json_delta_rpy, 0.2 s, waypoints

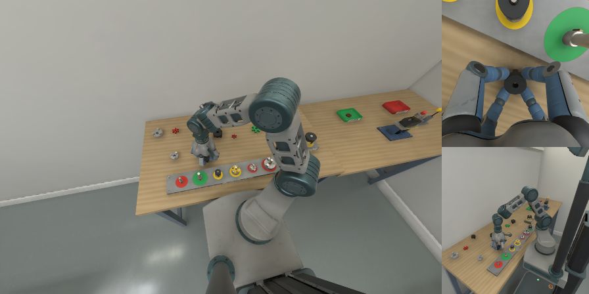R 397 145 24, 0 0 -100, 38 93 0, 35, tips 0 -28 156, 27 0 157, 0 26 156, -26 0 157. Base. Head -12 56. Camera 9 148 686, 54 -12 -83, -21 -98 0

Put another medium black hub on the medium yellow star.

{"arm": {"position": {"x": 0.0, "y": 0.0, "z": 0.2}, "grip": 0.12, "thumb": {"thumb_x": 0.0, "thumb_y": 10.8, "thumb_z": -4.5}, "index": {"index_x": -18.0, "index_y": 0.0, "index_z": -7.6}, "middle": {"middle_x": 0.0, "middle_y": -17.2, "middle_z": -7.4}, "ring": {"ring_x": 18.5, "ring_y": 0.0, "ring_z": -8.6}}, "head": {"pan": 0.2, "tilt": -0.2}}
